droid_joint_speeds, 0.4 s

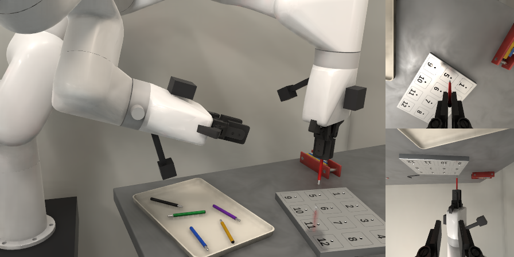R joints 82 16 -14 114 -86 60 -54, 435 149 176, 95 0 -31, 0 100 0, 26. L joints -18 33 44 86 -23 72 149, 632 178 119, -3 0 -100, 86 50 -2, 5. Camera 220 -472 395, 22 92 -32, 97 -24 1

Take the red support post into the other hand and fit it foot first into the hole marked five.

[0.00, 0.00, 0.00, 0.00, 0.00, 0.00, 0.00, 0.71, 0.01, 0.02, -0.03, 0.07, -0.03, -0.11, 0.02, 1.00]
